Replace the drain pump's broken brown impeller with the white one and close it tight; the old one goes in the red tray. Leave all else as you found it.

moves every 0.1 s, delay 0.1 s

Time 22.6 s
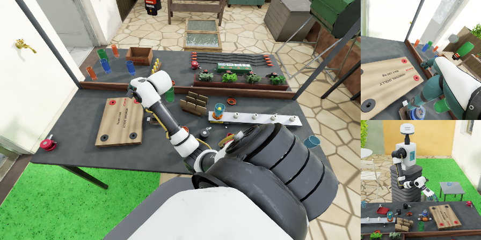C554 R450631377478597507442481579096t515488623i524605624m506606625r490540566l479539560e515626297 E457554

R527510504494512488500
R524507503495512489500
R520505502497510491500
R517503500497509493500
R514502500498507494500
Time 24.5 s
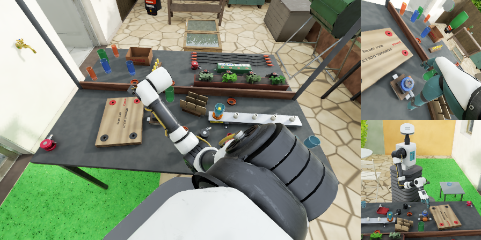C554 R466636379500600500460500592096t515488623i524605624m506606625r490540566l479539560e515626299 E457554

R500515504500510500500t500512501i500485501m500488500
R499526506500515500500t500512501i500486501m500488500
R498531507501518499500t500511500i500496500m500489500
R499535505501519499500t500505500i500497500m500495500
R499535502501519500500t500504500m500499500
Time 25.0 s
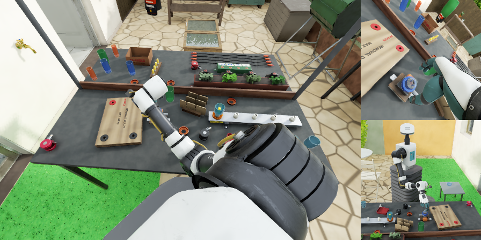C554 R465649382500600500484500599074t515503624i524592626m506591625r490540566l479539560e511627294 E457554

R500531500500517500500t500513501i499491500m500495500r500500498l500500498
R500523500501516500500t500501500i500499500m500499500r500500499l501500500
R499512499501521500500i500501500m500499500r500500501
R499505499500530500500r500500501l500500501
R499500499500542500500
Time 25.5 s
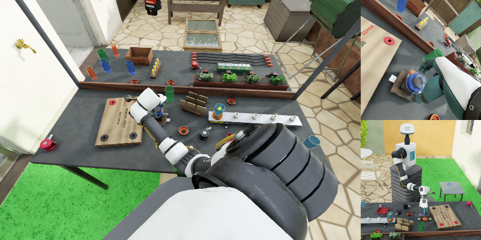C554 R465660382500600500520500598069t515505624i524589626m506590625r490540566l479539560e504626292 E457554

R500500499500553499500
R499500499500558499500
R500500499500559499500
R500499499500554500500
R500498499500550500500
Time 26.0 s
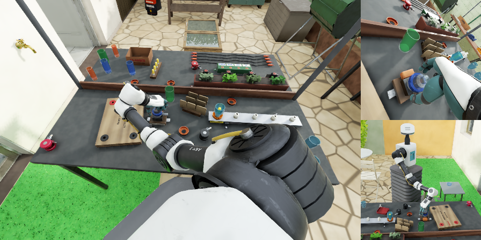C554 R465661382500600500590500543070t515504624i524589626m506590625r490540566l478539560e487612304 E457554

R501498499500544500500
R501499498500536500500
R501500498500524500500
R501499498500512500500
hold
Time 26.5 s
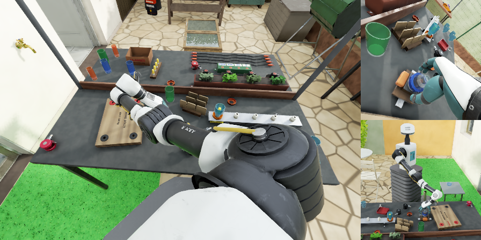C554 R466661382500600500600500491070t515504624i524589626m506590625r490540566l478539560e479595317 E457554

hold
hold
hold
R500500498t500506500i500496500m500495500
R499502498501500499500
Ri500496500m500495500
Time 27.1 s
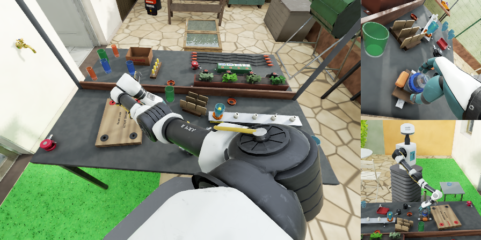C554 R466662382500600500600500491063t515508624i524586626m506586625r490540566l478539560e479595317 E457554

Rt500505500i500496500m500495500
R500498499500496501500t500505500i500496500m500495500
R500498499500492501500i500496500m500495500
R501499498500486500500t500504500i500495500m500495500
R501498498500482500500t500504500i500495500m500495500
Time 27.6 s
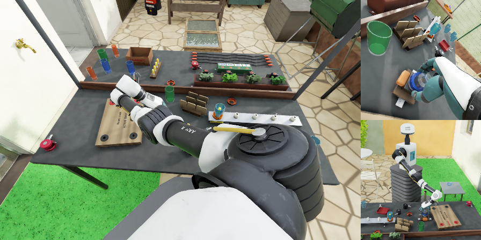C554 R465662382500600500600500501052t515514624i524581626m506580625r490540566l478539560e481599314 E457554

R501498498500480500500t500499500i500495500m500498500
R500498499501480500500t499500500i500499500
R500498499501483500500t500516498i499493499m500493498r500500499l501500499
R500498498500488500500t502534492i499485497m500485495r500500497l501500497
R500498498500493500500t503544485i498479495m500479493
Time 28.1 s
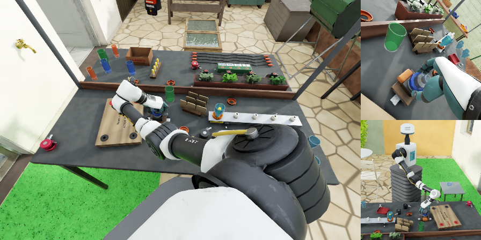C554 R465662382500600500595500530046t516516624i524577625m506577625r490540565l479539559e485609307 E457554

R500498499r500500497
Rt503544484i498477494m500477492r500500497l501500498
Rl501500498
Rr500500497l500500498
R500498499501499499500m500477493r500500497l500500498
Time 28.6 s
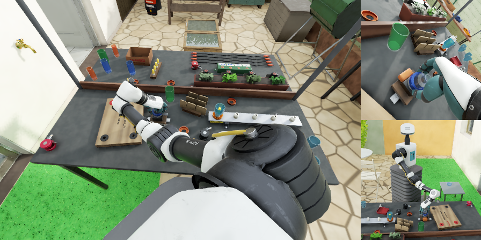C554 R465662382500600500594500533045t516517624i525576625m506577625r490540561l479539555e486610307 E457554

R500498499501495499500
R500498499500490500500i497478495r500501497l500501498
R501498499500486500500
R501498499500485500500
R500498499501487500500r499501499l500501499
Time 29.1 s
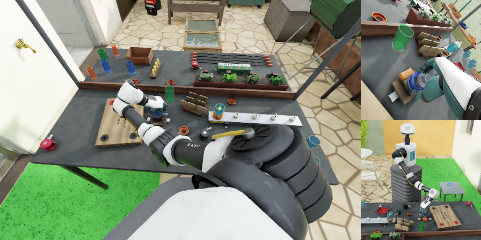C554 R465662382500600500588500548045t516517625i525576625m506576625r490541557l479540552e488614303 E457554

R500498499501491500500
hold
Rt504544484r500501499l500501499
hold
hold
R500498499500490500500t504537488i497481496m499481494r500501499
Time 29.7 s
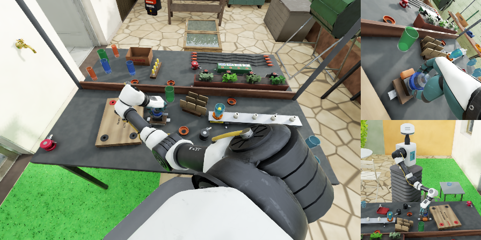C554 R465662382500600500584500554045t516517625i525576625m506577625r490542556l478542551e490615301 E457554

R500498499500478500500t503532491i497484497m500484495
R500498499500462500500t503528493i497486497m500485496
R500498499500451500500t502526494i498487498m501487497
R500499499501444500500t501524495i498488498m500488497
R500499499501442500500t500522495i499489498
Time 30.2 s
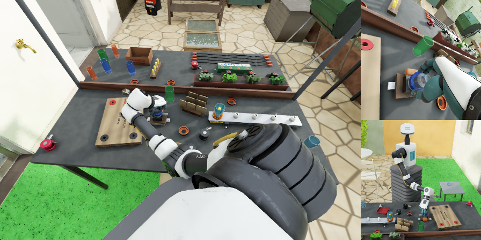C554 R465662383500600500534500594046t517516625i524577626m506577625r490543556l478542551e501625293 E457554

R500498499501442500500m500489497
R500499499500441500500t500521496i499490498
R500499499500441500500t500520496m501490497
R500498499500441500500
R500498499500441501500t499520497
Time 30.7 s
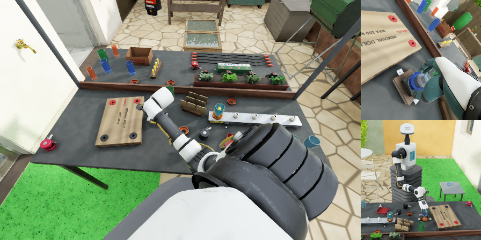C554 R465662383500600500440500580046t517516624i524577625m506577625r490543556l478542551e522627297 E457554

R500498499499441501500
R500498499499442500500t499519497m500490498
R500499498499443500500i499491499
R501499499499443500500
R501498499499443500500
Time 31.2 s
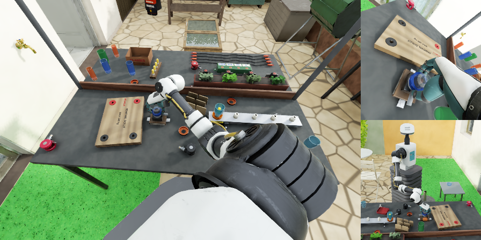C554 R465662382500600501400500496046t516516625i524577625m506577625r490543556l478542551e525617316 E457554

R501498499499449500500
R500499499499457500500
R501499499499461500500
R501498498499468499500
R501498498499476499500
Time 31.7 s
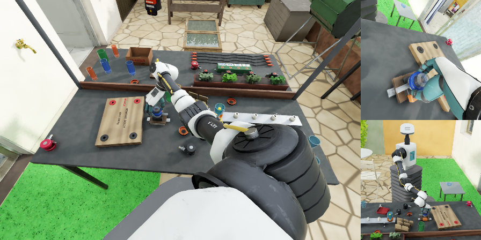C554 R465662383499600501428500430046t517516625i524578626m506577626r490543556l478542551e506600329 E457554

R501498498499482499500
R501498498499486499500
hold
R501498497t497517496i498489498
hold
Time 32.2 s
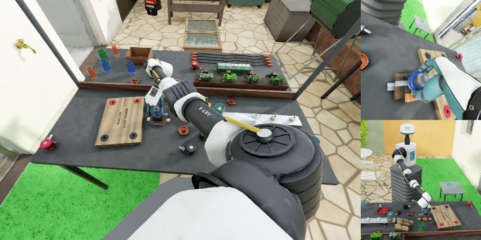C554 R465662383499600500443500418046t517517624i524578626m506577626r490543556l478542551e498588334 E457554

hold
Rt498515498i499491499m500491498
R501498498500501499500t499506500i500496500m500496500
R501498498500504499500t500499500i500501500m500501500
R501498498500508499500t500497500i500503500m500503500
